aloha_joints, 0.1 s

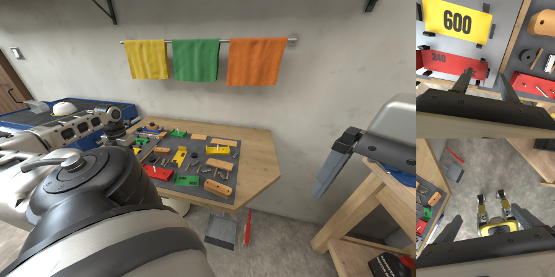R joints 120 10 -79 104 -57 97 -81, 278 29 282, 0 0 -100, 0 -100 0, 110. L joints 99 137 -98 96 83 -89 1, 55 642 40, -1 0 -100, 66 -75 0, 57. Torso joints 419. Base. Head 56 32. Camera 90 74 433, 47 70 -54, 83 -56 0
[1.732, 2.384, -1.713, 1.670, 1.449, -1.561, 0.012, 0.52, 2.088, 0.174, -1.375, 1.812, -1.003, 1.701, -1.414, 1.00, 0.419, 0.000, 0.000, 0.000, 0.977, 0.566]

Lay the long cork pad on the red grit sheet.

[1.732, 2.384, -1.713, 1.670, 1.449, -1.561, 0.012, 0.56, 2.088, 0.174, -1.375, 1.812, -1.003, 1.701, -1.414, 1.00, 0.419, 0.000, 0.000, 0.000, 0.976, 0.566]
